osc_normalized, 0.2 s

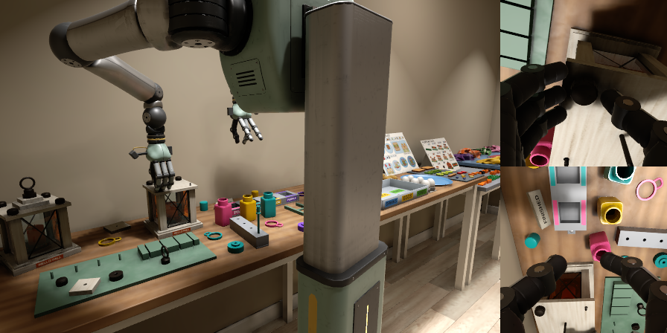R 478 -198 323, -1 0 -100, -100 7 1, 29, tips 0 -24 145, 23 102 129, 0 23 146, -23 101 131. L 515 146 190, 0 0 -100, 100 3 0, 30, tips 0 25 145, 23 -22 146, 0 -24 146, -23 -22 146. Base. Camera -416 543 426, 74 -65 -18, -66 -75 -2

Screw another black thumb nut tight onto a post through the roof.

[0.000, 0.000, 0.000, 0.000, 0.000, 0.000, 0.53, 0.000, 0.000, 0.000, 0.000, 0.000, 0.000, 0.000, 0.000, 0.000, 0.000, 0.000, 0.000, 0.000, 0.000, 0.000, 0.001, 0.000, 0.674, 0.52, 0.000, 0.000, 0.000, 0.000, 0.000, 0.000, 0.000, 0.000, 0.000, 0.000, 0.000, 0.000, 0.000, 0.000, 0.000]
